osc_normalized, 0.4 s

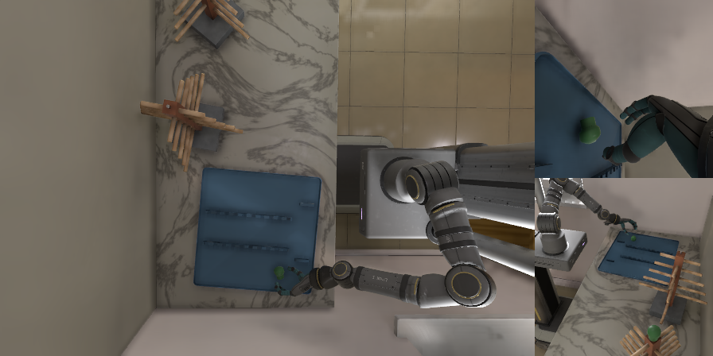R 427 329 82, 58 -19 -79, 59 77 25, 51, tips 13 8 104, 18 72 106, 3 71 105. Base. Camera 514 -35 1106, -3 3 -100, -100 -1 3

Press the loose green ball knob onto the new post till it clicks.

[0.030, 0.034, -0.198, 0.000, 0.000, 0.000, -0.27, 0.000, 0.000, 0.000, 0.000, 0.000, 0.000, 0.000, 0.000, 0.000, 0.000, 0.000, 0.000]
